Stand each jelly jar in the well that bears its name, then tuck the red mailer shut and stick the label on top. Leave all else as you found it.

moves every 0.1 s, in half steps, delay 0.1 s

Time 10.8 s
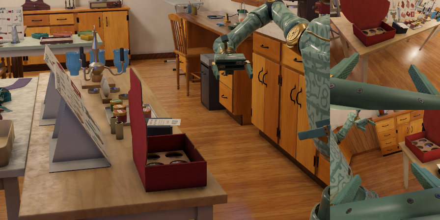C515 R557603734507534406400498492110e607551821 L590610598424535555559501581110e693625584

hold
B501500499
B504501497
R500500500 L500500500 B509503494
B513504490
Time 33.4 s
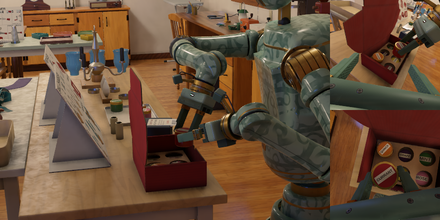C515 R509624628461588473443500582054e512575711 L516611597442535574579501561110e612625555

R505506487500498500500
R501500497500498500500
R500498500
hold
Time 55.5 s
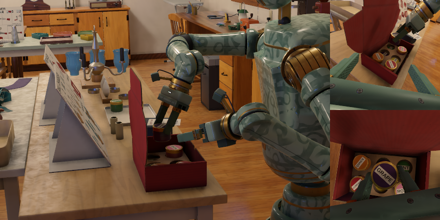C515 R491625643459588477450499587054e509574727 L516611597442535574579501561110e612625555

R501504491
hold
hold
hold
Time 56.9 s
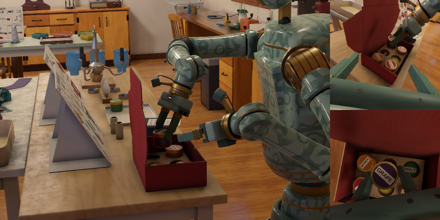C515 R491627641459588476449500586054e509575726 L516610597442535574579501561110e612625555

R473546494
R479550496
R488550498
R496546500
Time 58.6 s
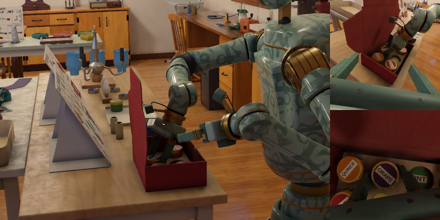C515 R486647640459588476449500586062e511589725 L516610597442535574579501561110e612625555

R501460502
R501438502
R504434514500502500500
R506444534500506500500
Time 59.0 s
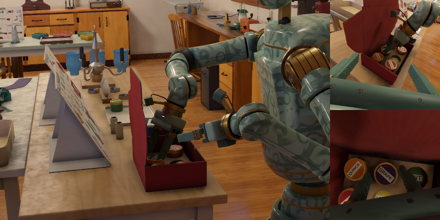C515 R486637640459588476449500586062e510582726 L516610597442535574579501561110e612625555

R510458563500510500500
R511466593500514500500
R512472615502518499500
R509478627501520497500
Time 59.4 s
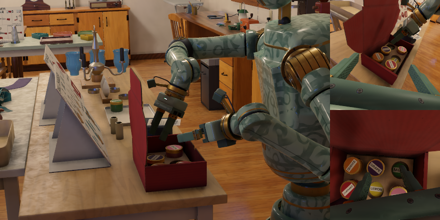C515 R488628655457587479456500590062e510575742 L516610597442535574579501561110e612625555

R503482634501522497500
R496488634502522499500
R490492635502522499500
R483498633502522499500
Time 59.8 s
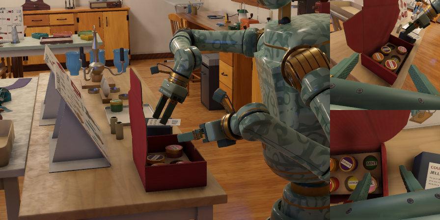C515 R488624683454588485470500595062e518571766 L516610597442535574579501561110e612625555

R479502633502522499500
R477506634502522499500
R477506634502522499500
R479506633502522499500
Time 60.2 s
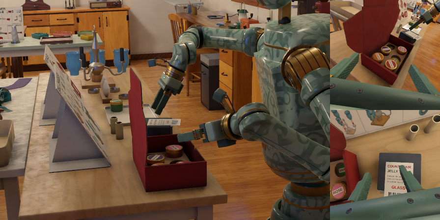C515 R484625711453588493486500599062e532573787 L516610597442535574579501561110e612625555

R479506633500522500500
R479506633500522500500
R480508632502522499500
R480508630502522499500
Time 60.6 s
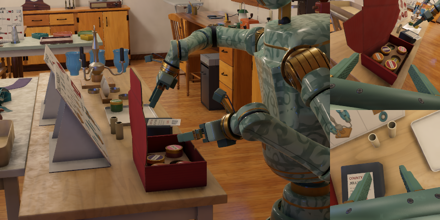C515 R480626739452588500501501600062e550574800 L516610597442535574579501561110e612625555

R478510631500522500500
R477512629500522500500
R475512630501522502500
R474514628503522501500
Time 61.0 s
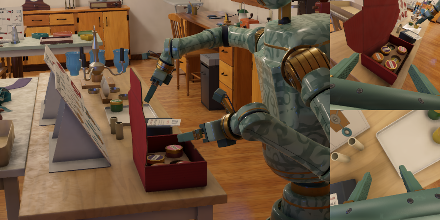C515 R476628767453588508517501599062e562575805 L516610597442535574579501561110e612625555

R474516628502522499500
R474516628500522500500
R478516621501520502500
R482514606501518502500
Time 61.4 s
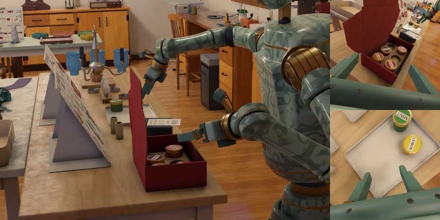C515 R471632795455588515533500595062e565576806 L516610597442535574579501561110e612625555

R487510582501514502500
R490506554503508501500
R495502528502504499500
R498500510500502500500
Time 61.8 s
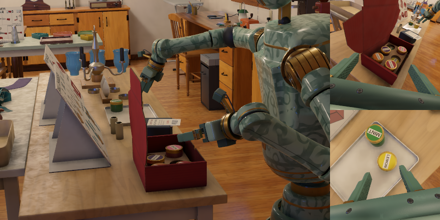C515 R469634811457588519540500591062e564577806 L516610597442535574579501561110e612625555

hold
hold
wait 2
R499498498
hold
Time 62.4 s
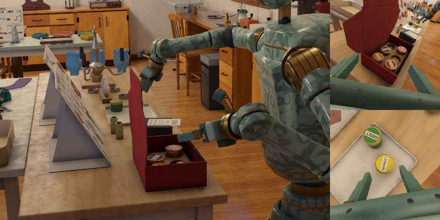C515 R468634811457588519541500591062e564577806 L516610597442535574579501561110e612625555

R501498497
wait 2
R500500500
R498504501500500500509
R494510502
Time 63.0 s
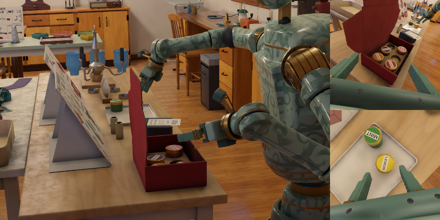C515 R468634811457588519541500591062e564577806 L516610597442535574579501561110e612625555

R490522507e485498496
R482536510
R479540511
R480540509
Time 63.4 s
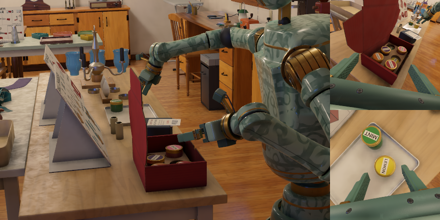C515 R465640813457588519541500591071e559578804 L516610597442535574579501561110e612625555

R486532508
R489522505
R493514503
hold
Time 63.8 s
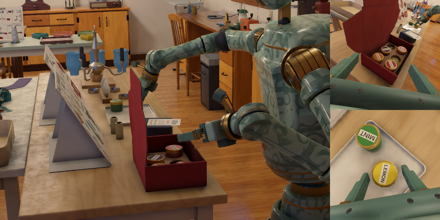C515 R462647814457588519541500591071e556580802 L516610597442535574579501561110e612625555

hold
hold
hold
R500500500500500500473
hold
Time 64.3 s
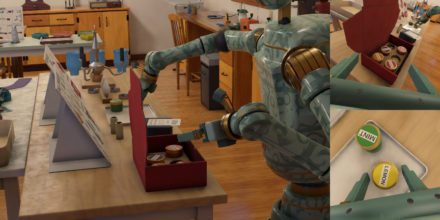C515 R462647814457588519541500591071e556580802 L516610597442535574579501561110e612625555

hold
R502498499
R502496499
R501486502
R500470500
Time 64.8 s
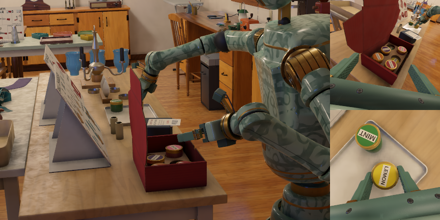C515 R462647814457588519541500591054e556580802 L516610597442535574579501561110e612625555

R502446499
R502428495
R505428481500498500500
R509436461500494500500
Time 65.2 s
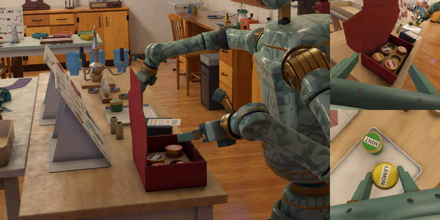C515 R462635813457588519541500591054e558576804 L516610597442535574579501561110e612625555

R516442430500488500500
R521446406500484500500
R525448391500482500500
R526450382500482500500
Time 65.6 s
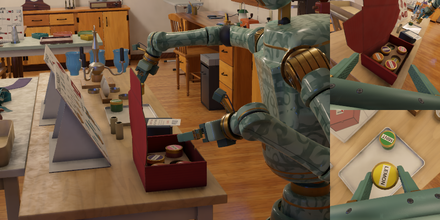C515 R466623798455588516532500595054e561574805 L516610597442535574579501561110e612625555

R529456379499480498500e487484495
R528460377499480498500e482484493
R530468376499480498500e474488489
R531474374498480501500e468488486
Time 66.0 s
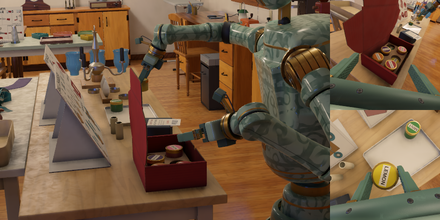C515 R471614772453588510519499598054e558571804 L516610597442535574579501561110e612625555

R530480372498480501500
R530484372499478498500
R533490373499478498500
R533492373500480500500
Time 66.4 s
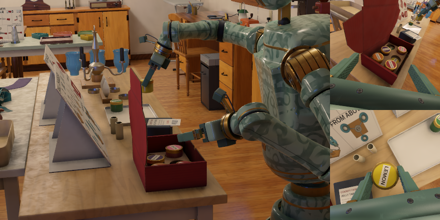C515 R477610746452588502504500600054e548569798 L516610597442535574579501561110e612625555

R535494374500480500500
R535494372500478500500e433478444
R535496374498478501500e434478437
R536498376497480499500e434478428
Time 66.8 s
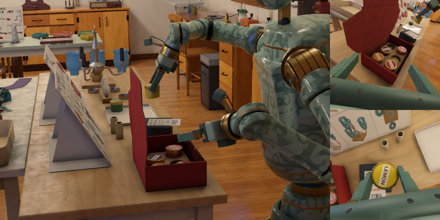C515 R483609719452588496489499599054e533564787 L516610597442535574579501561110e612625555

R539500377499480498500
R541504376500478500500
R541510376498478501500
R541516378498480501500
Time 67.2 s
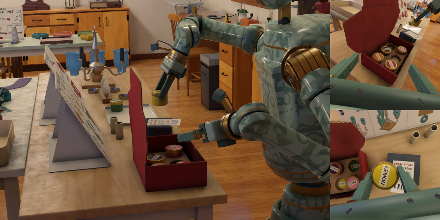C515 R491610692454588488474499597054e519561768 L516611597442535574579501561110e612625555

R542524380500480500500
R541530382500480500500
R541536382497480499500
R539542388497480499500
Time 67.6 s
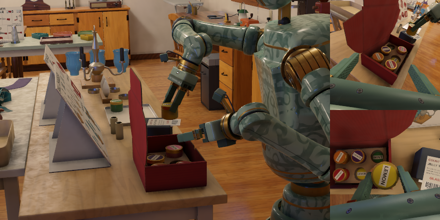C515 R499616666456588482461499592054e511563744 L516611597442535574579501561110e612625555

R536542402498482501500
R530536418498486501500
R521524443498490501500
R512516467
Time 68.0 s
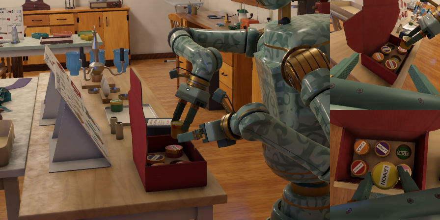C515 R505624646459588477451499587054e509569728 L516611597442535574579501561110e612625555

R504506485498498501500
hold
hold
hold
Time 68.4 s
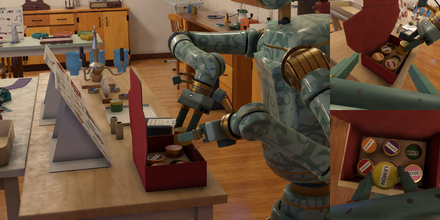C515 R506626643459588476449500586054e509570726 L516610597442535574579501561110e612625555

hold
hold
R501498502
hold
R501498502
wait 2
R497508499
R495518498
R490536498
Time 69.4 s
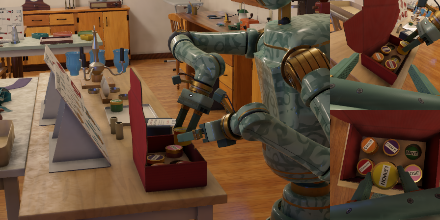C515 R506627644459588476449500586054e509571726 L516610597442535574579501561110e612625555

R486548497
R488554498
R496550500
R500544500
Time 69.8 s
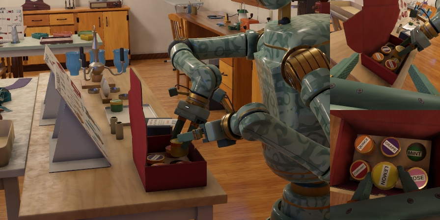C515 R503638643459588476449500586054e510580726 L516611597442535574579501561110e612625555

R500538500
R500530500
R503522501
R503510501
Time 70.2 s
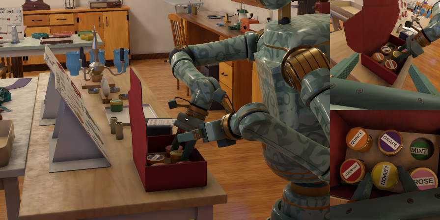C515 R503646643459588476449500586054e510584725 L516610597442535574579501561110e612625555

hold
hold
R500500500500500500510
R500500500500500500509
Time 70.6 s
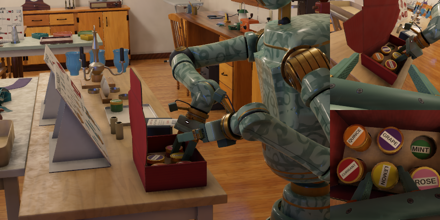C515 R503646643459588476449500586058e510585725 L516610597442535574579501561110e612625555

hold
hold
R501492502
R501480502
R500462500e497482503
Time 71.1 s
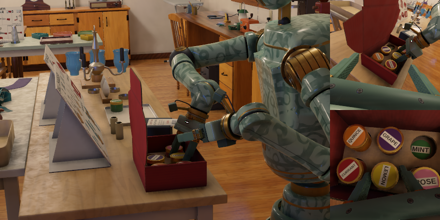C515 R503646643459588476449500586063e510584726 L516610597442535574579501561110e612625555

R500442500
R498436510
R492444527500504500500
R482456554500508500500
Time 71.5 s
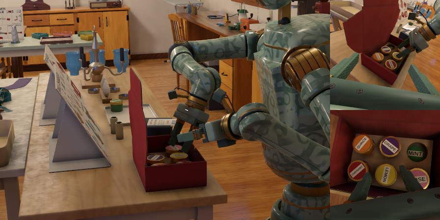C515 R503634644459588476449500586063e509576729 L516610597442535574579501561110e612625555

R470466582500514500500
R463474603500516500500
R460476615500518500500
R458480620503520501500
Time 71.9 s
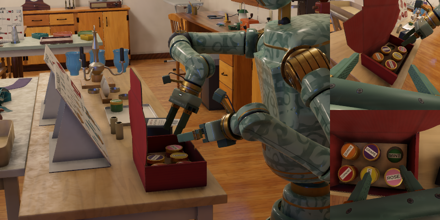C515 R497627663456588479458501591063e511571748 L516610597442535574579501561110e612625555

R457484623503520501500
R457490623501520502500
R457494623500522500500
R456500625502522499500
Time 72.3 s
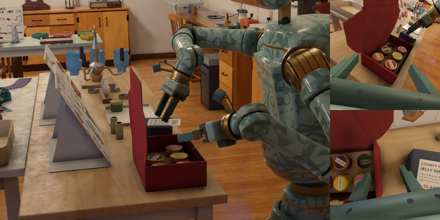C515 R488624689453587486472500596063e520570771 L516610597442535574579501561110e612625555

R458502625503520501500
R457504623501520502500
R457506623501520502500
R458506625501520502500
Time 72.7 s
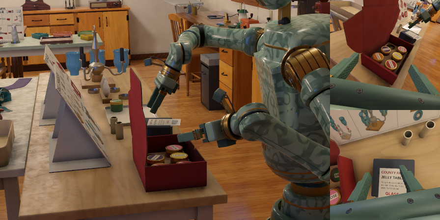C515 R480624712451587492484500599063e530571784 L516610597442535574579501561110e612625555

R459504624501520502500
R459504622500520500500
R459506622500522500500
R459508622501522502500
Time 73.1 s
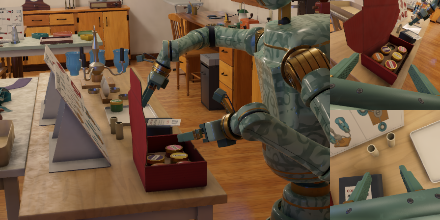C515 R472626738450587499499500600063e543574796 L516610597442535574579501561110e612625555

R459508622501520502500
R459508622501520502500
R459510622501520502500
R459514622501520502500
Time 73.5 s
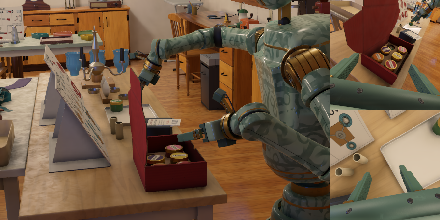C515 R462628768451587508516500599063e551576801 L516610597442535574579501561110e612625555

R459514622501520502500
R460516619501520502500e494500496
R459514618501520502500
R460512611502518504500
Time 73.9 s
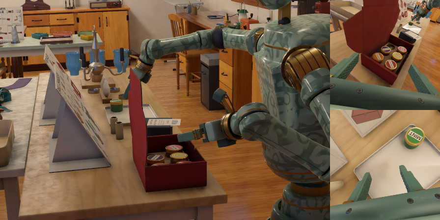C515 R454631794452586515530500595063e550576800 L516610597442535574579501561110e612625555

R466514599503516501500
R473510575503512501500
R483506546501508502500
R491500524501506502500
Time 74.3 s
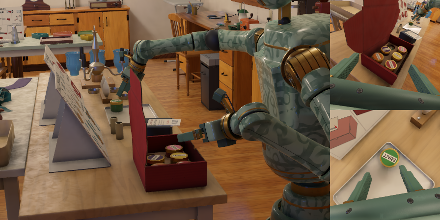C515 R448634813453586520540500592063e545578797 L516610597442535574579501561110e612625555

hold
hold
R499500498
hold
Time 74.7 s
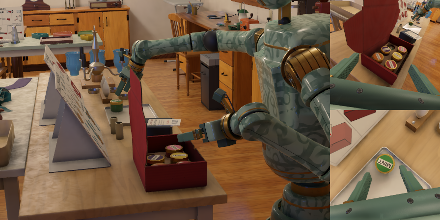C515 R447634815453586521541500591063e544578796 L516610597442535574579501561110e612625555

hold
hold
hold
R501498497
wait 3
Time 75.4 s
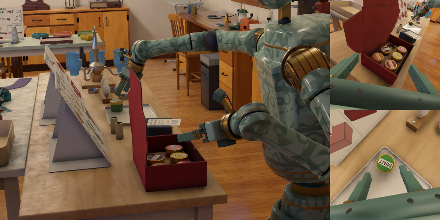C515 R447634815453586521541500591063e544578796 L516610597442535574579501561110e612625555

R497506503500500500509
R492516506
R483532507
R479540511
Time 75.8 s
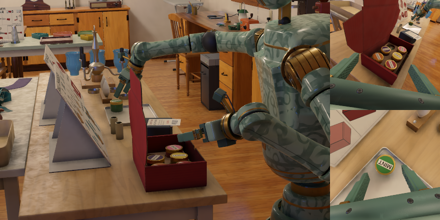C515 R446637816453586521541500591072e543579795 L516610597442535574579501561110e612625555

R479542511
R481538510
R485528506
R489518505
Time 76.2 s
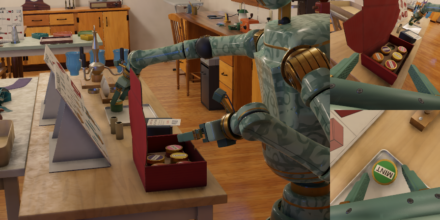C515 R441646818454586521541500591072e535585788 L516610597442535574579501561110e612625555

R495510504
hold
hold
hold
hold
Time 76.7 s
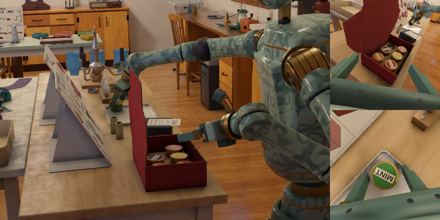C515 R440647819453586521541500591072e534586787 L516610597442535574579501561110e612625555

R500498500
hold
R500498500
hold
hold
R500498500500500500473
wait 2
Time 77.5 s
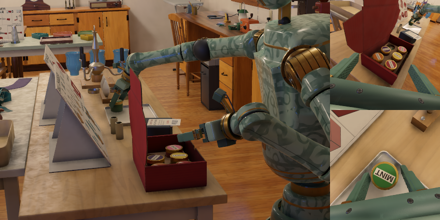C515 R440647819453586521541500591054e534586787 L516610597442535574579501561110e612625555

hold
R500492500
R500480500
R502458499
R502434499e513464516
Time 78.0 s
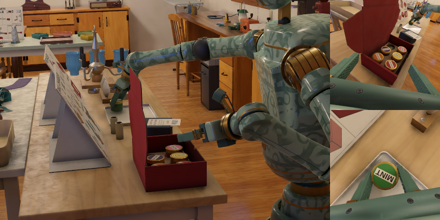C515 R440645819453586521541500591054e534584788 L516610597442535574579501561110e612625555

R506424489500498500500
R512430471500496500500
R519438444500494500500
R529444416500490500500
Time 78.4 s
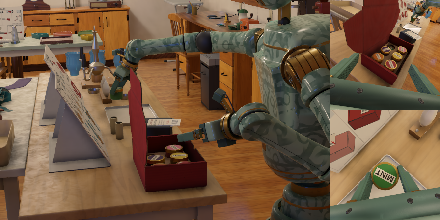C515 R441630815453586521540500592054e540576793 L516610597443535574579501561110e612625555

R536446396500488500500
R538450386497488499500
R539454383497486499500
R540460381499486498500e509480505
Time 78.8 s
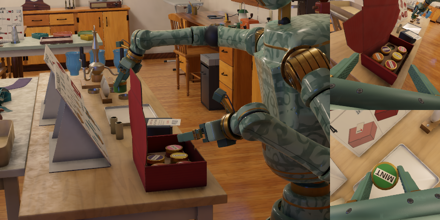C515 R447620796451585518533500594054e546573797 L516610597443535574579501561110e612625555

R541466378499486498500e503480501
R540474374499486498500e491484493
R540482374499486498500e485488489
R542486373500486500500e475486482
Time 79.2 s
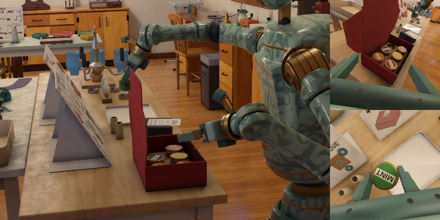C515 R456613767450586512522499597054e545569797 L516610597443535574579501561110e612625555

R543490373500484500500
R541492372499484498500
R542494373497486499500
R543496373498486501500
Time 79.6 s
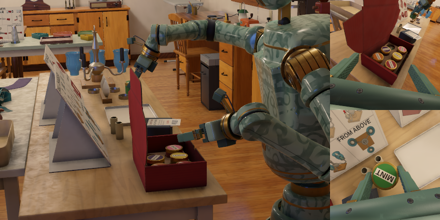C515 R464611740449586507512500599054e537566791 L516610597443535574579501561110e612625555

R543498373500486500500
R542500373499486498500e444476435
R540504374500486500500
R541508376500486500500
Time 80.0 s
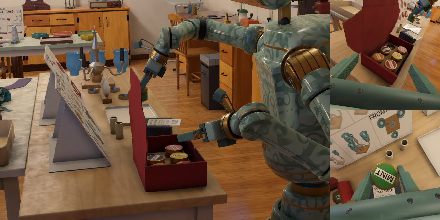C515 R473611713449586501502500600054e525562778 L516610597442535574579501561110e612625555

R542514375500484500500
R539520377498484501500
R538530379498486501500
R538538381497486499500
